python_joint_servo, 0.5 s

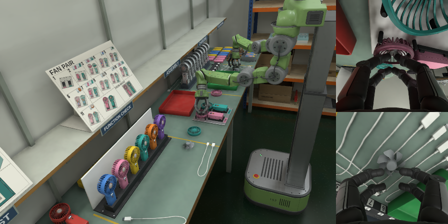R joints 45 31 28 35 148 115 -38, 494 -572 34, 7 7 -99, -71 70 0, 28, tips 18 -22 130, 18 22 130, -18 22 131, -18 -21 130. L joints -10 4 57 29 12 -134 70, 511 270 51, -17 62 -77, -96 -27 0, 7, tips 18 12 146, 18 -10 145, -18 -6 146, -18 6 146. Torso joints 713. Base. Camera 30 1581 913, 42 -75 -51, -90 -43 -10
right.servo_j([0.781, 0.543, 0.485, 0.616, 2.576, 2.014, -0.668])
right.gripper.move(0.028)
right.move_thumb(0.018, -0.022, 0.130)
right.move_index(0.018, 0.022, 0.130)
right.move_middle(-0.018, 0.022, 0.131)
right.move_ring(-0.018, -0.021, 0.130)
left.servo_j([-0.170, 0.064, 1.003, 0.498, 0.217, -2.332, 1.214])
left.gripper.move(0.007)
left.move_thumb(0.018, 0.012, 0.146)
left.move_index(0.018, -0.010, 0.145)
left.move_middle(-0.018, -0.006, 0.146)
left.move_ring(-0.018, 0.006, 0.146)
torso.move(0.713)
base.move(0.000, 0.000, 0.000)

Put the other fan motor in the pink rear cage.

right.servo_j([0.782, 0.569, 0.425, 0.601, 2.615, 1.942, -0.636])
right.move_middle(-0.018, 0.022, 0.130)
right.move_ring(-0.018, -0.022, 0.130)
left.servo_j([-0.174, 0.075, 0.999, 0.483, 0.222, -2.345, 1.223])
left.gripper.move(0.025)
left.move_thumb(0.018, 0.019, 0.147)
left.move_index(0.018, -0.022, 0.147)
left.move_middle(-0.018, -0.017, 0.147)
left.move_ring(-0.018, 0.018, 0.147)
